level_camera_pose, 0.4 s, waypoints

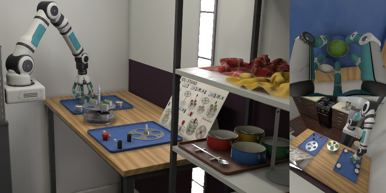R -388 648 2594, 2 100 6, -78 -2 62, 67, tips 0 -42 146, 40 -12 146, 24 33 147, -24 33 147, -39 -12 147. Base. Camera 707, 0 24 97, 100 -2 0
R403662898502600506422498562067t500500500i500500500m500500500r500500500l500500500 B500500500

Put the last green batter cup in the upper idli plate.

R403667898502600506422498562055t500505500i495501500m496494500r504494500l507502499
